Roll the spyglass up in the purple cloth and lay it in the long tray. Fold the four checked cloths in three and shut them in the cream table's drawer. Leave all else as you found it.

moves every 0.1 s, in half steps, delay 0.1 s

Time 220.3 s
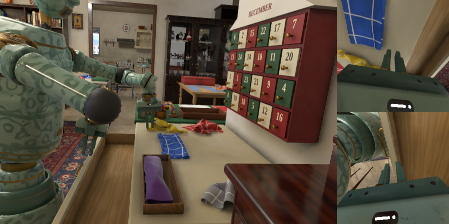C512 R432588465482598498598518511017e457526397 L484580528507600501401507489012e433524585

R573466509499500492500
R573472509499500492500
R573476509501500490500
R574478505502500488500
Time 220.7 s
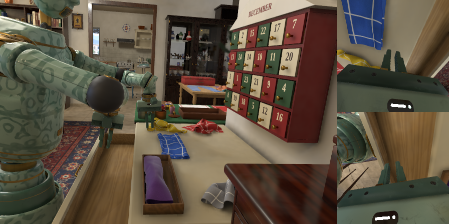C512 R448582467488599498599512511017e459519396 L484580528507600501401507489012e433524585

R576480504502500488500
R576484504502500488500
R574488501501500490500
R570490501501500490500
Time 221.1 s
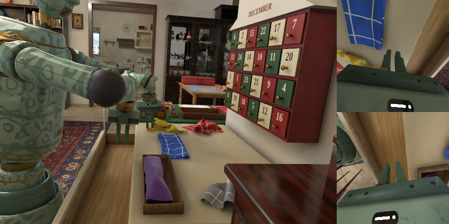C512 R463578467495600499599505511017e459516396 L484580528507600501401507489012e433524585

R552492501501500490500e501514510
R532496500
R514500500
hold
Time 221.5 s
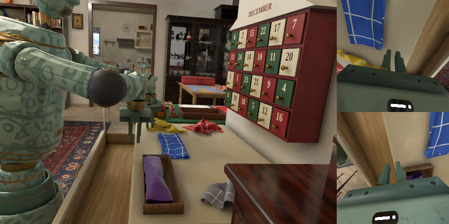C512 R474577467499600499599501511017e459516396 L484580528507600501401507489012e433524585

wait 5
R496500501
hold
hold
hold
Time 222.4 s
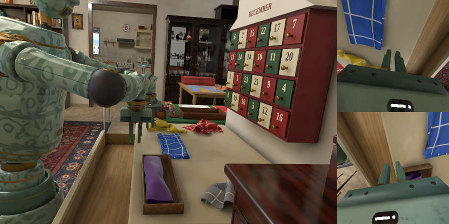C512 R474577467499600499599501511017e460516396 L484580528507600501401507489012e433524585

R506502501500500498523 L500500498500500500528
R516502504 L506500497
R531504506 L513500496
R545506508500500498500 L519500496500500502500
R553506509 L523500497
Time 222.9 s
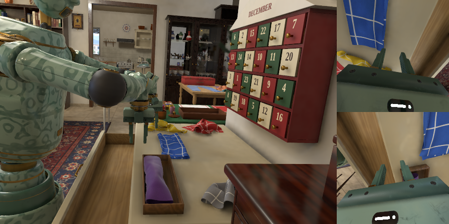C512 R478577468500600499599500511040e460516397 L485580527506600501401506489040e433524583

R555506511501500496500 L523498495
R557506511 L523498495500500500500
R557506509501500496500 L523500495500500502500
R555506509 L523500495
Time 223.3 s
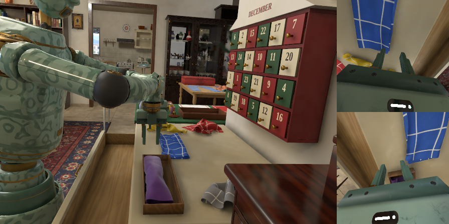C512 R490579470501600500599499511040e461518402 L491580527505600501401505489040e436524580

R551504509501500496500 L521500495
R535502507 L514498498500498500500
R522502505 L508498499
hold
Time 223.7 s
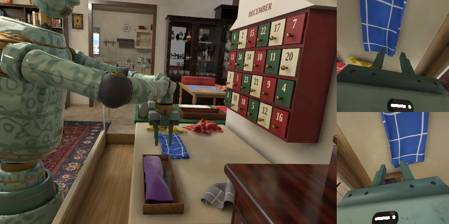C512 R501580472503600500599497511040e462519408 L496580526503600501401503489040e439524575

R500500500 L500500500
hold
hold
hold
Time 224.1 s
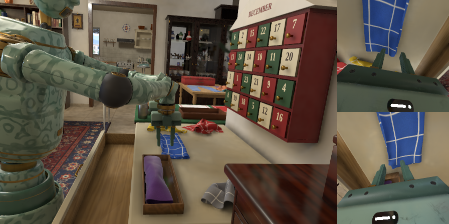C512 R502580472503600500599497511040e462519408 L497580526503600501401504488040e439524575

hold
R498498500
L496498501
hold
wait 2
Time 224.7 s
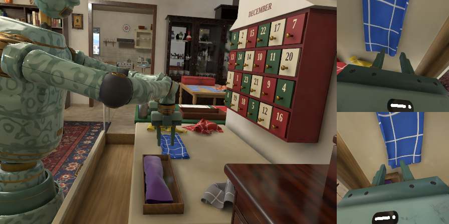C512 R503580472503600500599497511040e462519409 L497580526504600501401504488040e439524576

R496506499500500498497 L496506499500500500497
R498512498500500498497 L496514498
R498522498 L498524498500500498500
R498528498500500498500 L498530498
